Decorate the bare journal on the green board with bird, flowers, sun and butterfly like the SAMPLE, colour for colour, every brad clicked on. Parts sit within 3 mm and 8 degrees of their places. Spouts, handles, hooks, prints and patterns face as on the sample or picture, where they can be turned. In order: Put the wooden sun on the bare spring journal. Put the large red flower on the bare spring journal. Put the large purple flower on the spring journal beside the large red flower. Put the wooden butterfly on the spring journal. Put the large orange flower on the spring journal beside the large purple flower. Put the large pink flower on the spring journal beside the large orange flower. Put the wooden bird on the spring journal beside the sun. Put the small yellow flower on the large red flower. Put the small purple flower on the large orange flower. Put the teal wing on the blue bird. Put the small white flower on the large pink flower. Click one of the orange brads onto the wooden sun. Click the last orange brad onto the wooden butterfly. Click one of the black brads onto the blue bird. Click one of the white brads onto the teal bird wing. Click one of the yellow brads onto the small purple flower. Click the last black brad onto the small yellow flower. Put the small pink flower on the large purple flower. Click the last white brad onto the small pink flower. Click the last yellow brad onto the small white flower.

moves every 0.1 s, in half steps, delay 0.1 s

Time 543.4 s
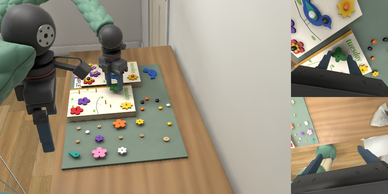C534 R453612382500600500519500402110e383613294 L468681531500600500580500439049e399600635

L497500505
L498500503
L498504503
L499506502
L497508501
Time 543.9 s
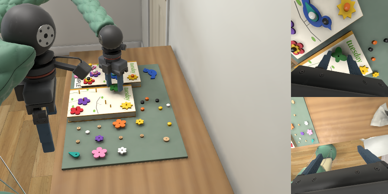C534 R453612382500600500519500402110e383613294 L468682532500600500579500439049e399600635

L497508501
L497510501
L497510501
L497508501
hold
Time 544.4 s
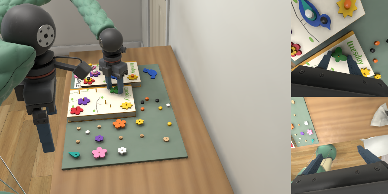C534 R453612382500600500519500402110e383613294 L468685532500600500579500439049e399602635

hold
hold
L497498501500500500510
L497498501500500500508
hold
hold
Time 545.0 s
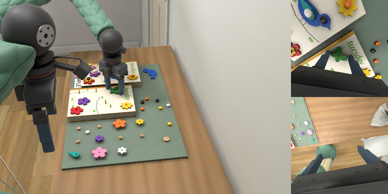C534 R453612382500600500519500402110e383613294 L468686532500600500579500439059e400602635

L499492502
L499480502
L500470491500498500500
L501466473500496500500
L507472447500490500503e539480455
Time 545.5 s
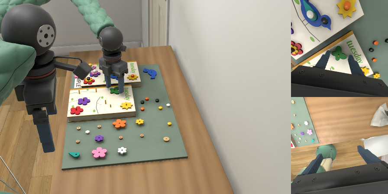C534 R453612382500600500519500402110e383613294 L468683531500600500580500440057e399601635

L512484420500486500500e556478435
L514494400500484500500
L514498396500482500500
L514498396500482500500e569494413
L515496394498482499500e566490406
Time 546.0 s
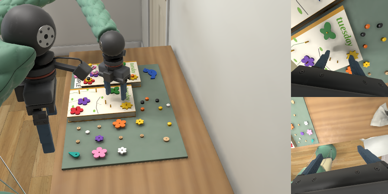C534 R453612382500600500519500402110e383613294 L471680511500600501586500450060e412596619

L513498402498484499500
L511506415498486499500
L507518438500488500500
L505532462500492500500
L502536480498496499500
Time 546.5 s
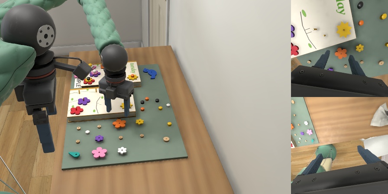C534 R453612382500600500519500402110e383613294 L474681489500600500592500461060e425595600

L498526495
L499510502e509508489
hold
hold
hold
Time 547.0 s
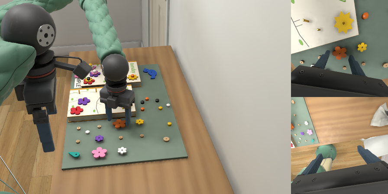C534 R452612382500600500519500402110e383613294 L475687485500600500593500464060e427597597

hold
L497498501
hold
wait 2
L498504503
L498510503
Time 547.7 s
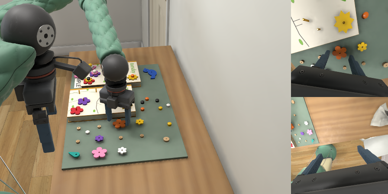C534 R453612382500600500519500402110e383613294 L475687485500600500593500464060e427597597

L498514503
L499512502
L497508501
L497502501
hold
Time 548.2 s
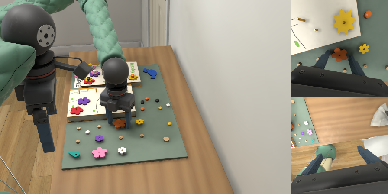C534 R453612382500600500519500402110e383613294 L475691485500600500593500464060e428599597

L497498501500500500475
hold
hold
hold
L499494502
L499486502
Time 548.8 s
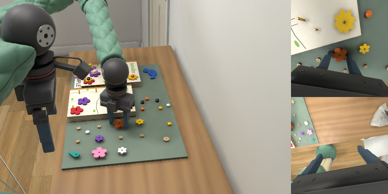C534 R453612382500600500519500402110e383613294 L475691485500600500593500463046e428599597

L498474503
L492456510500502500500
L486442522500506500500
L470450545500512500500e471484539
L457470570500518500500e460490560
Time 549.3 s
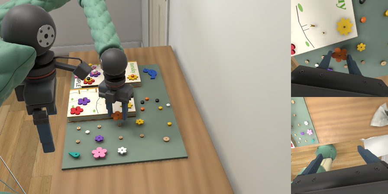C534 R453612382500600500519500402110e383613294 L474682488500600500592500461046e425596600

L447486587500522500500e451502576
L442494596500526500500e444512584
L439498597500528500500e439516585
L442498596502526501500
L445496591502524501500
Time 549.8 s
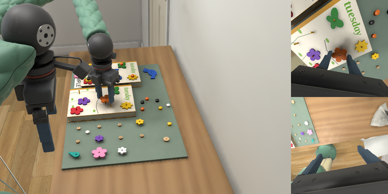C534 R452612383500600500519500402110e383613294 L460679510501600499581499442046e411595620

L445498586502524501500
L455498573500520500500e443516558
L464498556500516500500
L480498532
L489502517502504501500
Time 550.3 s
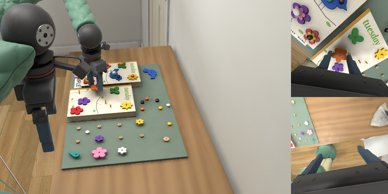C534 R452612382500600500519500402110e383613294 L449679529501600500570499429046e394598638

hold
hold
hold
hold
hold
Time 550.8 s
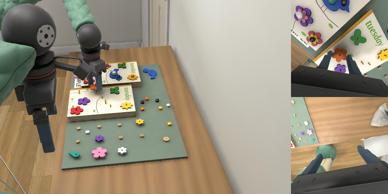C534 R453612382500600500519500402110e383613294 L448680530500600501569500428046e392599640

hold
L499498502
L498502503
L497504505498502499500
L496506503
L497508501
L497510501
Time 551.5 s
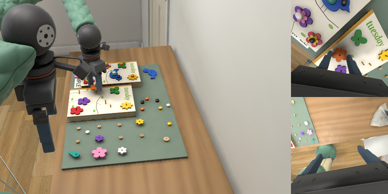C534 R453612382500600500519500402110e383613294 L448681530500600500569500427046e392600641

L497510501
L497510501
L499510502
L499510502
L497508501
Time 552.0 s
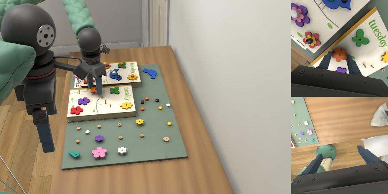C534 R453612382500600500519500402110e383613294 L448684530500600500569500427046e393602640

L497504501
hold
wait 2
L497498501500500500510
L497498501500500500509
hold
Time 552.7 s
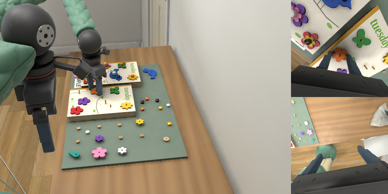C534 R453612382500600500519500402110e383613294 L448686530500600500569500427046e393602640

hold
L499492502
L499480502
L501470489500502500500
L503466470500504500500e525478471
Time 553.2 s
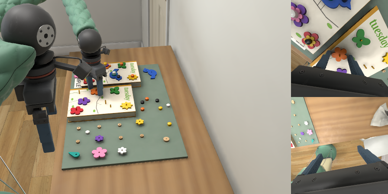C534 R453612382500600500519500402110e383613294 L448684530500600500569500427055e393602640

L508474440500506500504e549476449
L513484411500508500500e571480430
L517494395500512500500e586490415
L518498389500512500500e587496409
L517500391498512499500e581496403
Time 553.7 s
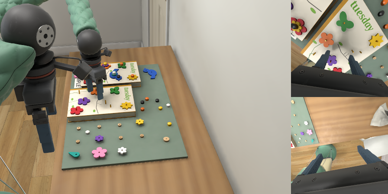C534 R453612382500600500519500402110e383613294 L451679513500600500564500423059e405596627

L516498388498512499500
L517496391498512499500
L518498389500512500500e569504396
L517498391498512499500e562506397
L518496389498512499500e556506394
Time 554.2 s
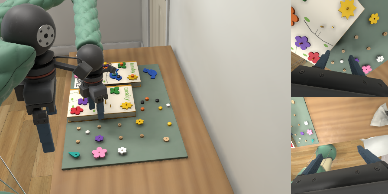C534 R453612382500600500519500402110e383613294 L456679484500600500555501417059e424595602

L517500391498512499500e555514393
L517502391500512500500e550516393
L514514405498510499500e543522402
L512532424498508499500
L508538449499506497500
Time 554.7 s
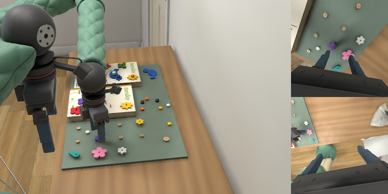C534 R453612382500600500519500402110e383613294 L461681456499600500547501411059e436596576

L504528472
L501510489498502499500
L498502499
hold
hold
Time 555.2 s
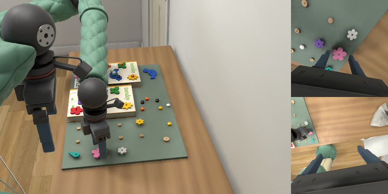C534 R453612382500600500519500402110e384613294 L463687448500600500544500410059e439600569

hold
hold
hold
L499504502
L499510502
L499514502
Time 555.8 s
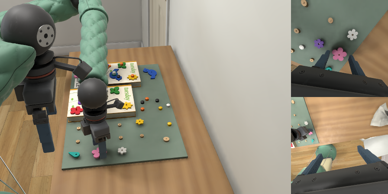C534 R452612382500600500519500402110e383613294 L463688448500600500544500410059e439600569

L499510502
L499506502
hold
hold
L497498501500500500475
hold
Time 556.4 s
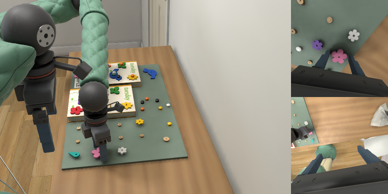C534 R453612382500600500519500402110e383613294 L463691448500600500544500410059e440602569

hold
hold
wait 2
L498494503
L498484503
L495472509
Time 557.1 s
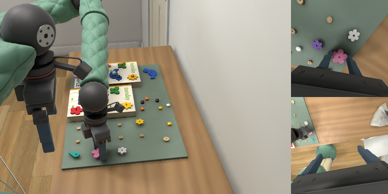C534 R453612382500600500519500402110e383613294 L463691448500600500544500410047e440602569

L487454527501502498500e488478521
L477442554500506500500e477470545
L466450582500510500500
L460472601500512500500
L459488607502512501500
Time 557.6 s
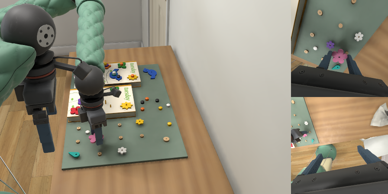C534 R452612382500600500519500402110e384613294 L459681458500600500540499408047e435596579

L460496606502512501500e459504590
L460498606502512501500e453504593
L456498608500512500500e446512601
L457498606499512502500e444516597
L458498609502512501500e439516594
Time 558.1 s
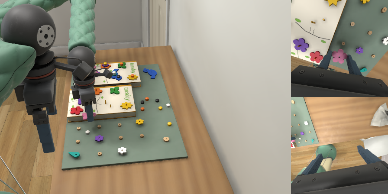C534 R453612382500600500519500402110e383613294 L449679486501600500530500405047e422596606

L459498607502512501500e433516591
L457498606502512501500e427520594
L458498605500512500500e422522592
L460498601500512500500e419522583
L468498583502508501500e435520564
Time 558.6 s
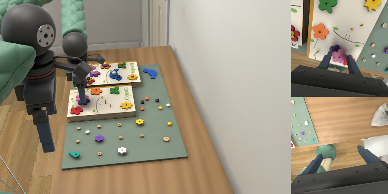C534 R453612382500600500519500402110e383613294 L439679513501600500519500402047e402600632

L476498564502506501500e449516547
L484500541502504501500
L491502520
L496500507500502500500
hold
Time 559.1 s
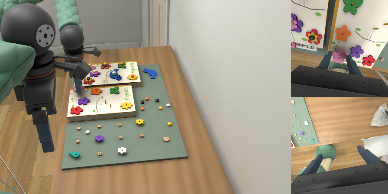C534 R452612382500600500519500402110e383613294 L433680527500600500514500401047e389603643

L497498501
hold
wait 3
L496502503
L496506503
L498508503
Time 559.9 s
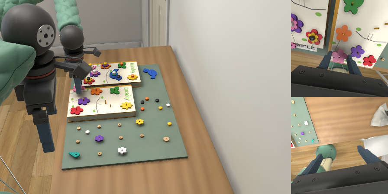C534 R453612382500600500519500402110e383613294 L433680528500600500513500401047e389603644

L499510502
L497510501
L497510501
L497510501
L497510501
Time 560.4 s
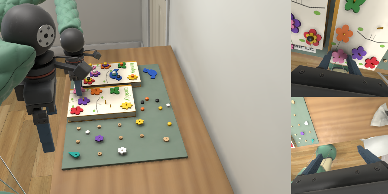C534 R453612382500600500519500402110e383613294 L433683528500600500513500401047e390605644

L497510501
L497508501
hold
hold
L499500502500498500510
L499500502500498500508
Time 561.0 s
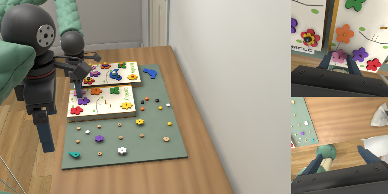C534 R453612382500600500519500402110e383613294 L433686528500600500513500401047e390606644

L499500502500500500500
hold
L497498501
L497488501
L499474502
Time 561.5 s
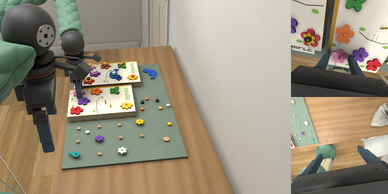C534 R453612382500600500519500402110e383613294 L433686528500600500514500401055e390606644

L507462508500504500500
L518458517500512500494e490486501
L538470530500522500500e490496506
L555486542500530500500e492510510
L564498549500536500500e496524511
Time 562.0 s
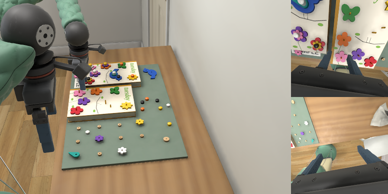C534 R452612382500600500519500402110e383613294 L439678532500600500503500400049e387604645

L568498551500538500500e497520510
L569498552501540498500e502520505
L569496552501540498500e503518504
L566498550501538498500e506518501
L568498551498538499500e507516499
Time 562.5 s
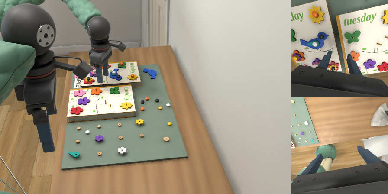C534 R453612382500600500519500402110e383613294 L457678545500600500469500405049e385608648

L569498552498540499500
L569498552501540498500
L569498552501538498500
L569496550501538498500e519510490
L566498550500538500500e519510490
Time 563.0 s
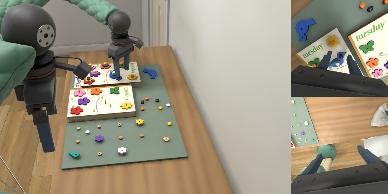C534 R453612382500600500519500402110e383613294 L473678556500600500441500419049e387612648

L568496551501540498500e524510486
L568498551501538498500e527514485
L569498550501538498500e527514485
L566498550500538500500e531512481
L561500547500536500500
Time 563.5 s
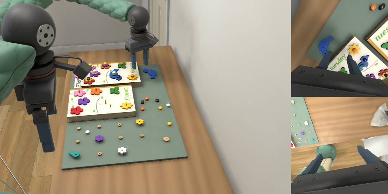C534 R453612382500600500519500402110e383613294 L493678570500600500415500447049e391614646

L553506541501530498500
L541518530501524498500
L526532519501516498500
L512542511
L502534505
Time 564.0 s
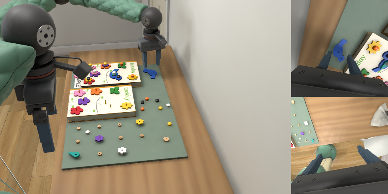C534 R453612382500600500519500402110e383614294 L504683578500600500406500466049e396618643

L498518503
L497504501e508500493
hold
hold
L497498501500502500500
